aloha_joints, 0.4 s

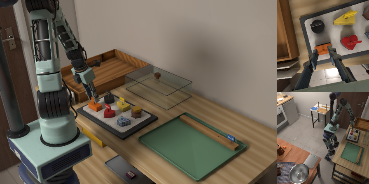R joints -61 19 -17 131 -9 19 50, 350 267 90, 26 4 -97, 7 -100 -3, 35. Torso joints 396. Base. Camera -410 -1037 947, 55 68 -49, 76 -65 -5
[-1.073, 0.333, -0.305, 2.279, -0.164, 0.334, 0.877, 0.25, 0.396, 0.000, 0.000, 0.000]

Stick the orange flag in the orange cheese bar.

[-1.073, 0.336, -0.305, 2.281, -0.164, 0.328, 0.878, 0.36, 0.396, 0.000, 0.000, 0.000]
